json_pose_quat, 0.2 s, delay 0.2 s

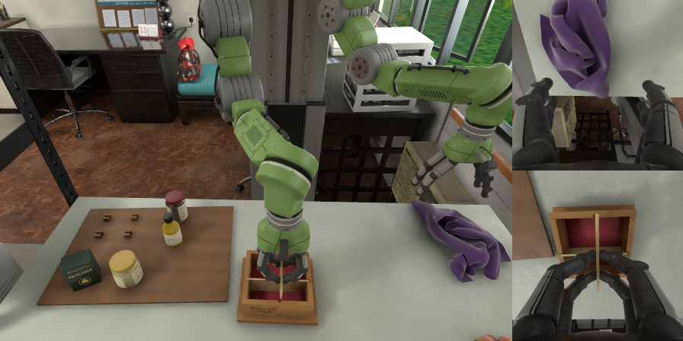R 592 -20 96, -1 -1 -100, 0 100 -1, 0, tips 18 -7 146, 18 8 146, -18 7 146, -18 -7 146. L 364 385 129, 0 0 -100, 0 -100 0, 126, tips 18 74 147, 18 -74 147, -18 -74 147, -18 74 147. Base. Camera 977 -35 645, -79 -6 -61, -6 100 -2
{"right": {"position": [0.592, -0.020, 0.096], "rotation": [0.006, -0.001, -1.000, 0.004], "gripper": 0.000, "thumb": [0.018, -0.007, 0.146], "index": [0.018, 0.008, 0.146], "middle": [-0.018, 0.007, 0.146], "ring": [-0.018, -0.007, 0.146]}, "left": {"position": [0.364, 0.385, 0.129], "rotation": [0.001, 1.000, 0.000, -0.001], "gripper": 0.126, "thumb": [0.018, 0.074, 0.147], "index": [0.018, -0.074, 0.147], "middle": [-0.018, -0.074, 0.147], "ring": [-0.018, 0.074, 0.147]}, "base": [0.000, 0.000, 0.000]}

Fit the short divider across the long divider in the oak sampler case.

{"right": {"position": [0.592, -0.021, 0.093], "rotation": [0.001, 0.007, -1.000, 0.002], "thumb": [0.018, 0.005, 0.140], "index": [0.018, -0.011, 0.136], "middle": [-0.018, -0.011, 0.137], "ring": [-0.018, 0.012, 0.137]}, "left": {"position": [0.364, 0.385, 0.130]}}
